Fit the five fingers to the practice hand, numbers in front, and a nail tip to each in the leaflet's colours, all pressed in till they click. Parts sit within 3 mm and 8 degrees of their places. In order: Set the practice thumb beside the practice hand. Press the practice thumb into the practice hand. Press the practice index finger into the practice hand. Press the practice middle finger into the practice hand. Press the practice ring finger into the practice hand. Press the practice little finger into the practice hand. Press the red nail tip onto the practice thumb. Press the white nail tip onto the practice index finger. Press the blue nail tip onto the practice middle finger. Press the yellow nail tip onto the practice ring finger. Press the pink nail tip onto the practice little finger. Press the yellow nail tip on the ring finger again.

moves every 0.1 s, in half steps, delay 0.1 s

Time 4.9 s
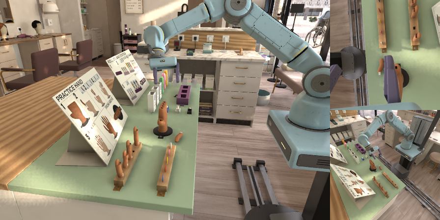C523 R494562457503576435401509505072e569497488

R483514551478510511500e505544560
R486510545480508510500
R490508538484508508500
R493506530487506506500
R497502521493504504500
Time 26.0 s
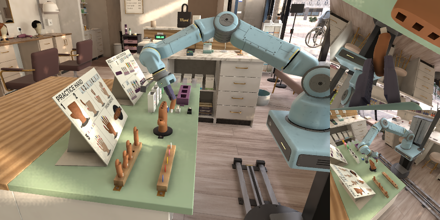C523 R509584472546586476467541585016e563513496

R484488486525524488500
R483490484523524488500
R482492482523524488500
R480494483525524488500
R478498482526524489500
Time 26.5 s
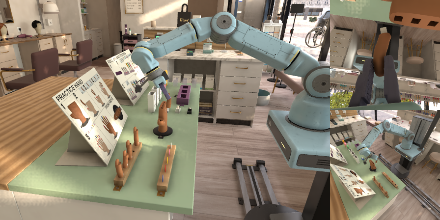C523 R504581468551585486495519598016e556515482

R476502483524524490500
R473512486523522488500
R472524489520518490500
R476532492513510494500
R485532496
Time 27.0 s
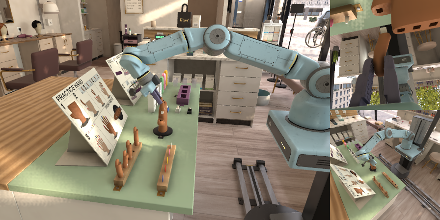C523 R497585464557582492514500599016e548527470

R493522499
hold
hold
R500510500
R498520501499498503500
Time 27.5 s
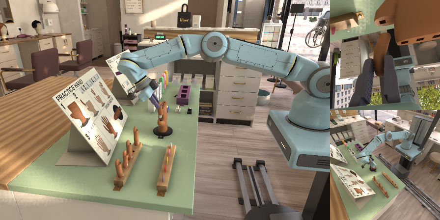C523 R496588464557582492514500599016e547530469

R498520501
R498512501
R500508500
R502508499e501502511
R503510501
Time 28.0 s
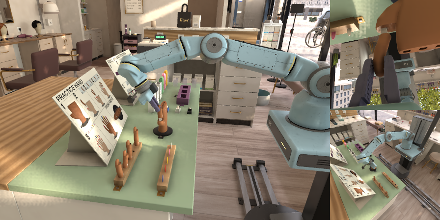C523 R496591464556583492513500599016e547531469

R499508503
R498504501
hold
R500500500
hold
R500500500
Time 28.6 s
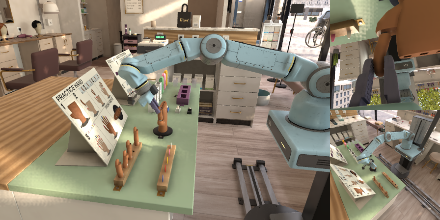C523 R496593464556582492513500599016e547532471

R500508500
R500516500
R500518500
R500520500
hold
